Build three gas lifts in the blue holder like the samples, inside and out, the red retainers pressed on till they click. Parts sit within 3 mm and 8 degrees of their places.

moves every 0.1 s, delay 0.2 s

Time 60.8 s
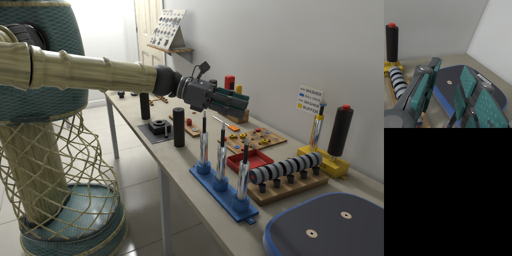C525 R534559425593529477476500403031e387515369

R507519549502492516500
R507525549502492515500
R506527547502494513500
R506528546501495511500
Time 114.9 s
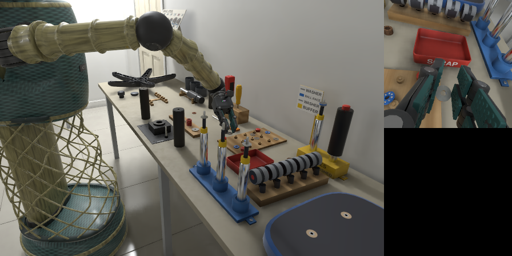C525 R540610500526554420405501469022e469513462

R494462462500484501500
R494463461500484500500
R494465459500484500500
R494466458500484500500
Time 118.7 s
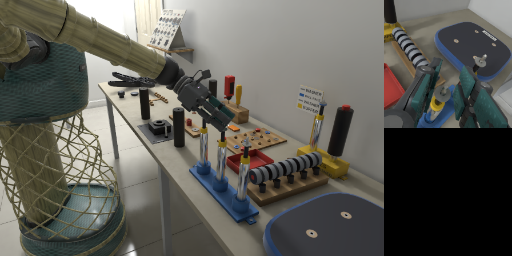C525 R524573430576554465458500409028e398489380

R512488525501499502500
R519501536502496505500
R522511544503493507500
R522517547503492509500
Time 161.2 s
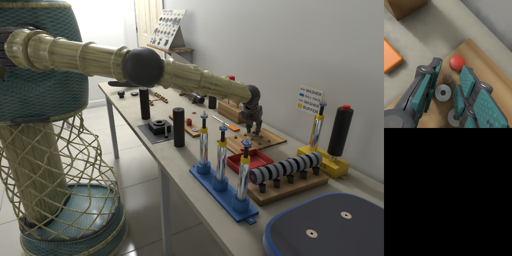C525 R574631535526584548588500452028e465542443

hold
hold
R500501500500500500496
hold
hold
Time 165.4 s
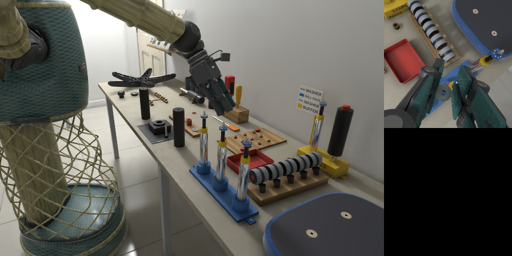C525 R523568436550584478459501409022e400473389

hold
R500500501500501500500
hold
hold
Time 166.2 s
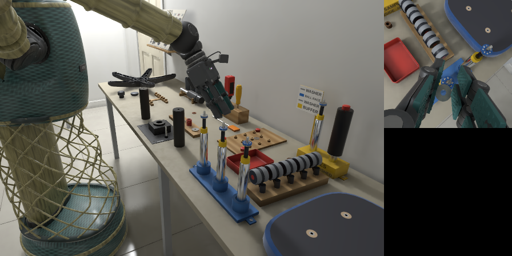C525 R525568431549584477458500409022e401474389

R499506500
R499507501
R500508501
R500508500
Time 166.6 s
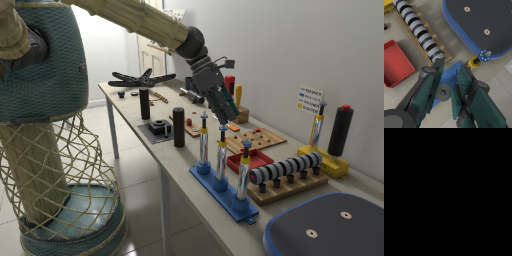C525 R527572429549584477458500409022e402475389

R500504501
R500501501
hold
hold
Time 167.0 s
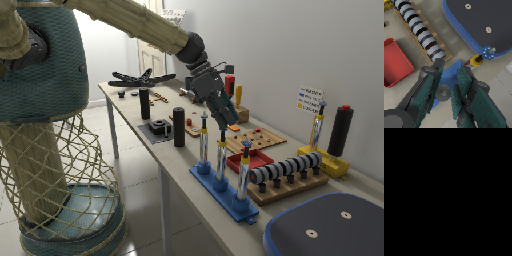C525 R527575429549584477458500409022e403476389

R499499501500500500506
hold
hold
hold
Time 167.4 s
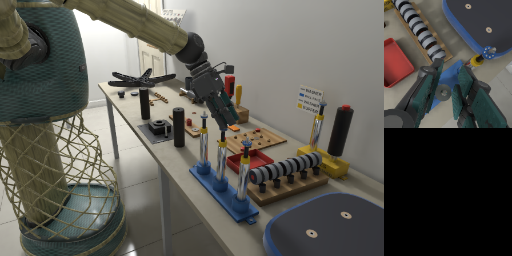C525 R527575429549584477458500409028e402476389

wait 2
R501487502
R503477505
R508481517499499499500
R514493529499497499500
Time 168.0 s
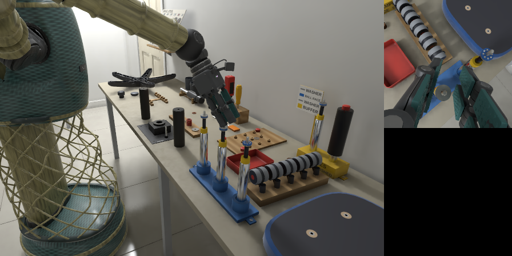C525 R527570430550584477458500409028e402474389

R520504539499494497500
R523511545498491495500
R523515547498489493500
R523516547498488493500
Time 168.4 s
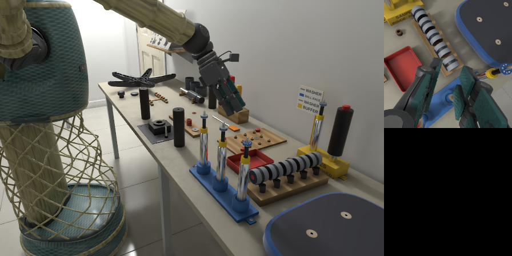C525 R535570446555581480466500406028e412472398

R522519546498488493500
R523520545499488493500
R522522544500489493500
R521523544500489493500
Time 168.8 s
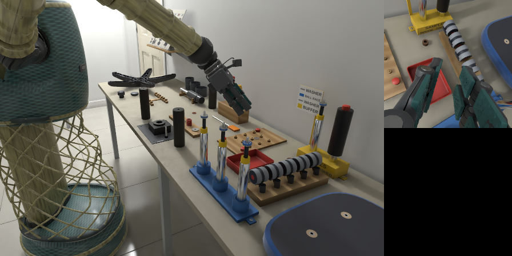C525 R546578466565575488483500402028e426475408

R521525544500488493500
R521525543500489493500
R521527542500489493500
R520528541501489493500
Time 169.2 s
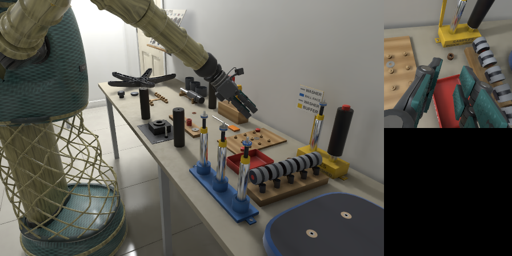C525 R555589485573568499499500400028e439486416

R520529541501489493500
R520530540501489493500
R519532540501490493500
R518533538501491494500
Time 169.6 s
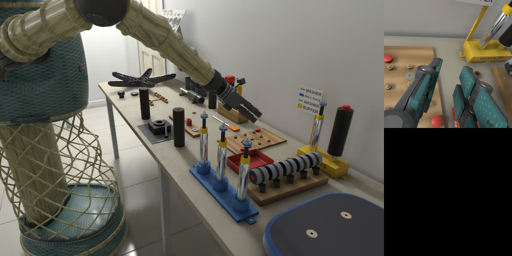C525 R565602504578561512515500401028e450502423

R518534537502493495500
R516534533501495496500
R511532524
R506525514
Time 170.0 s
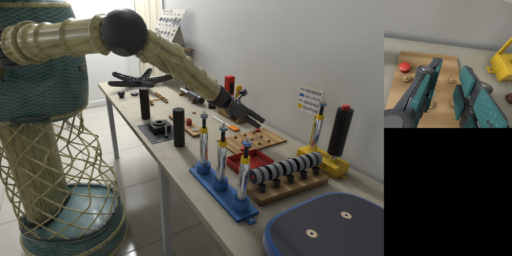C525 R573617520581555521525500403028e459520431

R502514505
hold
hold
hold
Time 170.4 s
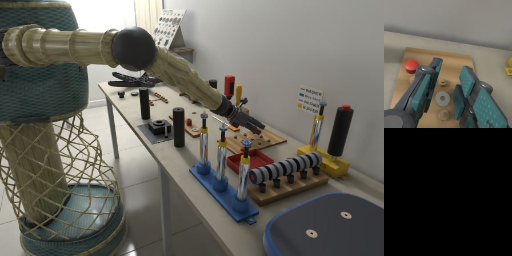C525 R574624523581555521526500403028e461527435

R501507499500493500500
R502514498500487500500
R502516497500490500500
R500513499
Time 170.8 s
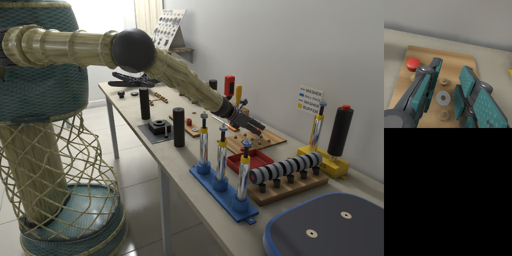C525 R575627523579555529535500406028e460530433

R499507500
R500501500
hold
hold
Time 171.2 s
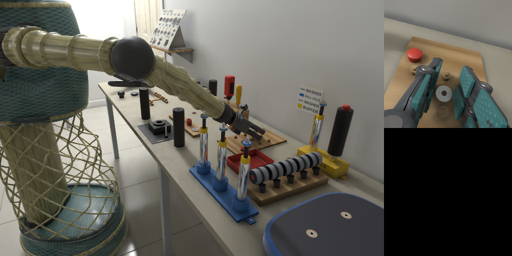C525 R575630523578555532538500408028e460533432

R500501500500500500496
hold
hold
hold
R500501500500500500496
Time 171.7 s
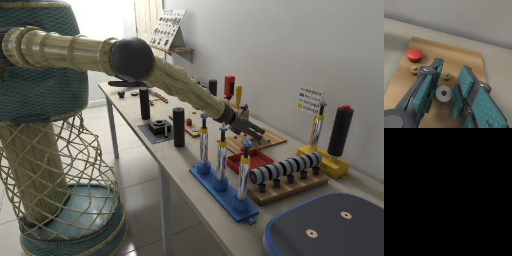C525 R575630523578554532538500408024e460533432

hold
hold
hold
hold
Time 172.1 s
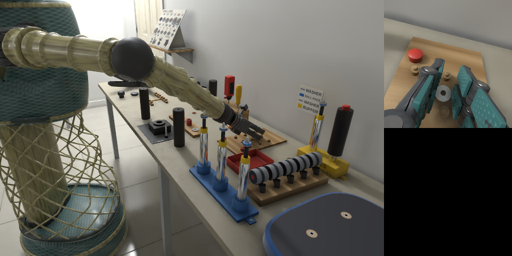C525 R575630523578554532538500408022e460533432

hold
R500487498
R499473494500501500500
R496464483500503500500e492465488
R491465471500504500500e487463481
R490466463500506500500e483467476
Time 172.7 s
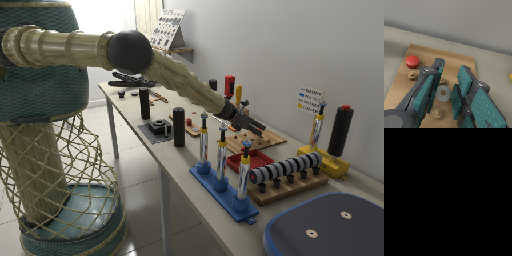C525 R574621519578554530536500407022e458524429

R489469459500509501500e481471475
R489470458500510501500e480473476
R489470457500511500500e479474477
R488471457499511500500e479477478
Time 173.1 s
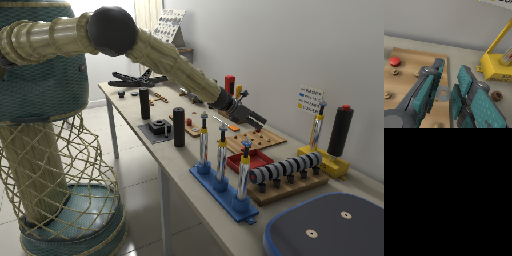C525 R569607501581554521525501403022e449511418

R488473456499511500500e477476478
R488473456500511500500e477479479
R488474456500511500500
R488475455500511501500
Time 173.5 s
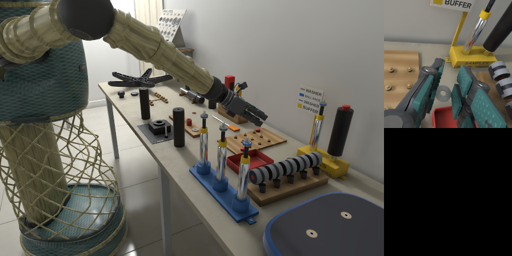C525 R564594482584554507509500400022e439502408

R488476454500511501500
R488477454499511500500
R488478453499511500500
R487479453500511500500
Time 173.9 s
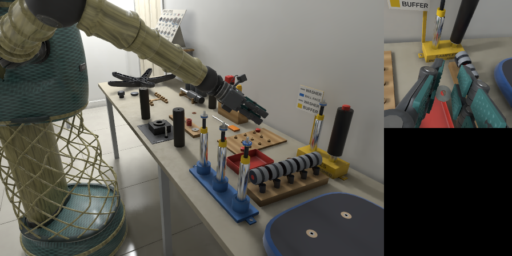C525 R558584462584554494492500400022e428495398

R487480453500511500500
R487480453499511500500
R487481452499511500500
R487483452500511500500
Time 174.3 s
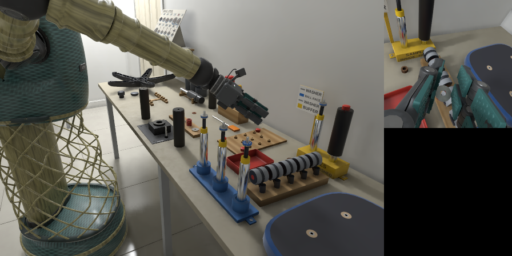C525 R552575441582554480476500403022e416491390

R487484452500511500500
R487486452500509501500
R487489453499507501500
R489495463499504500500
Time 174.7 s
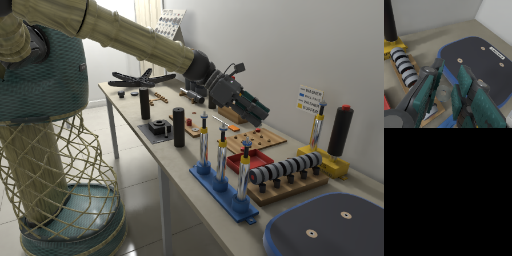C525 R546568419578555469462501407022e404491383

R493501475500502500500
R497502488
R499500497
hold
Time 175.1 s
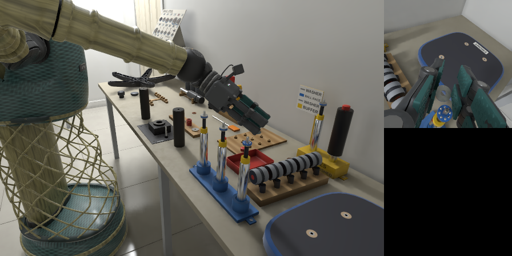C525 R543568407576555466459500409022e397493378

hold
hold
R490502501
R481504502
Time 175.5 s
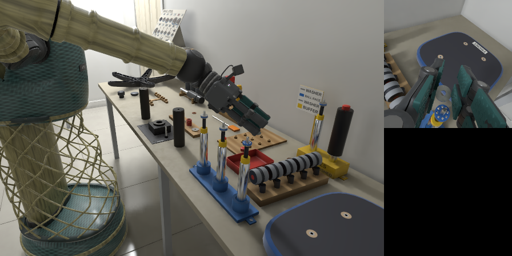C525 R543567406576555465458500409022e397493378

R485505501
R495506500
R501508501
R501508501
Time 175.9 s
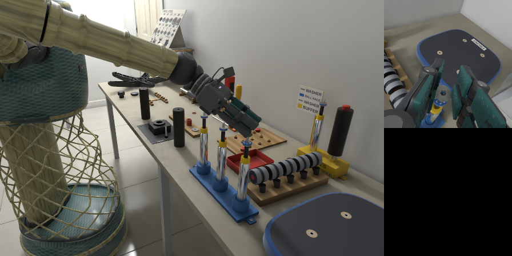C525 R537570406576555465458500409022e393495376

R499508500
R499507500
R500505501
hold
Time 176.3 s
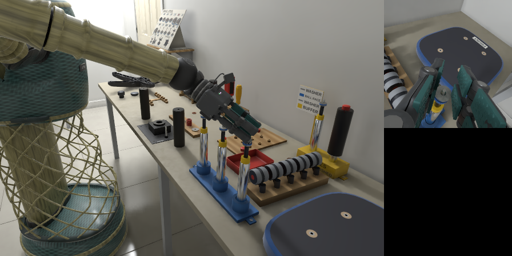C525 R537574406576555465458500409022e394496376

hold
hold
hold
R500499501500500500506
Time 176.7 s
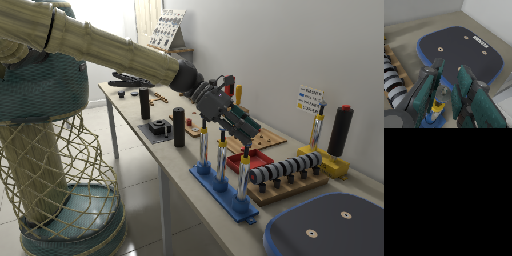C525 R537574407576555465458500409022e394496376

hold
hold
hold
hold
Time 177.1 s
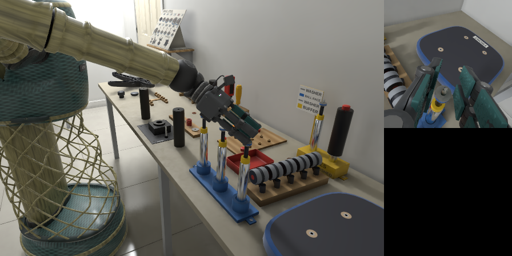C525 R537574407576555465458500409028e394496376

hold
R499487502
R498476505500500500540
R491475518501500501540
R485482532501500504538
R481489542503500508500
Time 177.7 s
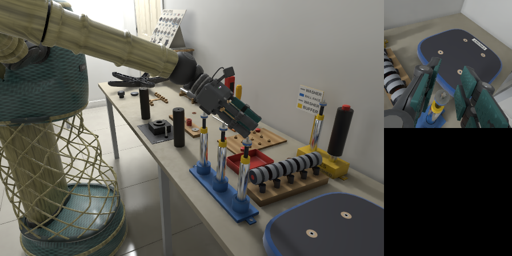C525 R536567410576556466458501409052e392493376

R478495547505500511500
R476498549505500512500
R476501549506500513500
R477502550506500514500
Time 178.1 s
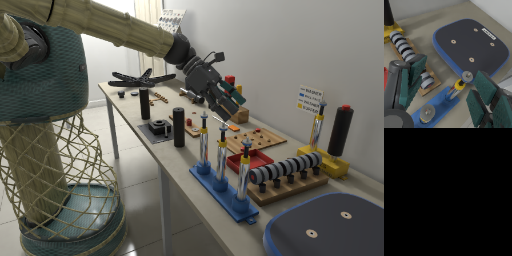C525 R526564429567567469458500409070e395485381

R476504549506500514500
R476506549506500514500
R476507549507500514500
R476509549507500514500
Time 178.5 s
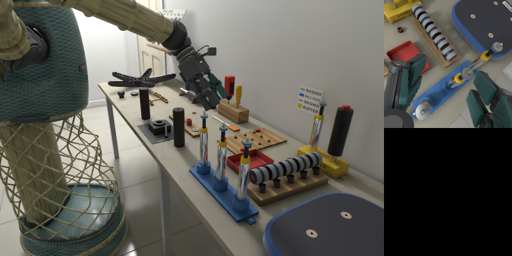C525 R516565451552582476458500409070e402476388

R477510549506500514500
R477512548506500514500
R477513548507500514500
R476515548507500514500
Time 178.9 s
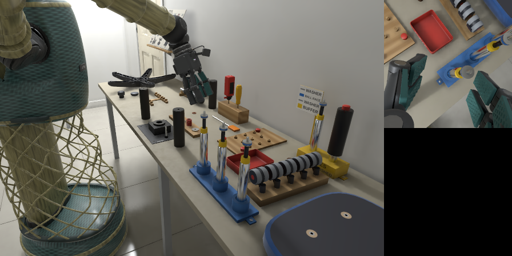C525 R506570472534593484458500409070e412472397

R477516547507500514500
R477518547507500514500
R478518546506500513500
R479521544505500512500
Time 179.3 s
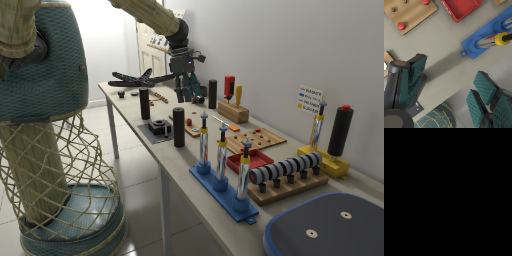C525 R495577492514599493458500409070e423472406

R480524542505500510500
R485524531504500506500e521514514
R491521518e515513509
R496513508
